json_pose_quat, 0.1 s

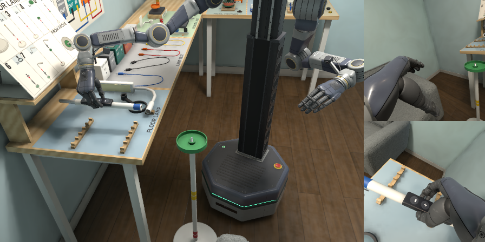R 632 -412 949, -21 17 -96, 92 37 -14, 28, tips 15 25 124, 23 67 126, 6 68 125, -10 43 56, -22 42 51. L 287 306 949, 40 -50 -77, -86 9 -50, 96, tips 15 12 123, 21 -106 124, 4 -106 125, -13 -107 122, -28 -104 102. Base. Camera 1308 442 1604, -66 -45 -60, -53 84 -5
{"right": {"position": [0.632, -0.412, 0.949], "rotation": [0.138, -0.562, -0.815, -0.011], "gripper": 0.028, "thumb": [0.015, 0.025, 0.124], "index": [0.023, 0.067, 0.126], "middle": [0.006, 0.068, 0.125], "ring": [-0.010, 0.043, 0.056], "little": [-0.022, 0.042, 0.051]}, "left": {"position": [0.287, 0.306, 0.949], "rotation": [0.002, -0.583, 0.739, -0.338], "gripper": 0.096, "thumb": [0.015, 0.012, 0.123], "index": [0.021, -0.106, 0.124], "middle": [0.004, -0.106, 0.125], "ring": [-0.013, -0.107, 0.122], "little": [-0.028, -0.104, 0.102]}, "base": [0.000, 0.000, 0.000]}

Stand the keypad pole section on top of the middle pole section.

{"right": {"position": [0.623, -0.393, 0.951], "rotation": [0.088, -0.540, -0.837, -0.004], "gripper": 0.013, "thumb": [0.018, 0.054, 0.114], "index": [0.022, 0.050, 0.120], "middle": [0.006, 0.054, 0.119], "ring": [-0.010, 0.043, 0.055], "little": [-0.021, 0.041, 0.051]}, "left": {"position": [0.286, 0.306, 0.949]}}
